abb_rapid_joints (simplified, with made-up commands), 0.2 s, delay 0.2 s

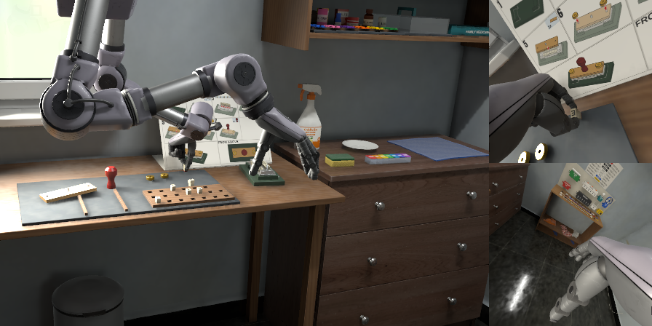R joints -19 28 129 16 -71 18, 385 -348 1072, 0 0 -100, 100 0 0, 96, tips 15 -12 123, 26 105 124, 5 106 125, -16 106 122, -40 102 103. L joints -13 10 79 -21 -87 128, 230 448 835, 0 0 -100, 54 -84 0, 5, tips 14 -32 124, 22 -60 125, 5 -44 73, -11 -40 64, -27 -38 58. Torso joints 668. Base. Camera 127 -1410 1413, 16 94 -29, 99 -15 6
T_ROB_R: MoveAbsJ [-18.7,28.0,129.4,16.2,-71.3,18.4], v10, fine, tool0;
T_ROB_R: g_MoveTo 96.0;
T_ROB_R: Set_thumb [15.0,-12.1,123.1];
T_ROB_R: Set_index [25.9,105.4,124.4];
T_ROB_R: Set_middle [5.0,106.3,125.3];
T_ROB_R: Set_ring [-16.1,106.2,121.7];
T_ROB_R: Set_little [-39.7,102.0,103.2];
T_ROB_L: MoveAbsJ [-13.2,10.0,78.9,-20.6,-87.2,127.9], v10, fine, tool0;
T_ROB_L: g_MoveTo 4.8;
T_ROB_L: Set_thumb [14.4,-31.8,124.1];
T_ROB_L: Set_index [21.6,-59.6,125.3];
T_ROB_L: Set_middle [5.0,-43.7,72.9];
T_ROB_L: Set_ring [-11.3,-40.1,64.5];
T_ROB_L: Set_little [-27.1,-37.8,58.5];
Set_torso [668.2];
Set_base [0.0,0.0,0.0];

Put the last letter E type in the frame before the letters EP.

T_ROB_R: MoveAbsJ [-18.6,28.0,129.4,16.3,-71.3,18.3], v10, fine, tool0;
T_ROB_R: Set_thumb [15.0,-12.0,123.1];
T_ROB_L: MoveAbsJ [-13.6,10.0,82.5,-21.6,-88.2,123.6], v100, fine, tool0;
T_ROB_L: g_MoveTo 0.0;
T_ROB_L: Set_thumb [16.5,-43.4,121.0];
T_ROB_L: Set_index [20.6,-49.1,121.6];
T_ROB_L: Set_middle [5.0,-43.7,68.7];
T_ROB_L: Set_ring [-11.4,-40.1,60.4];
T_ROB_L: Set_little [-27.1,-37.8,54.9];
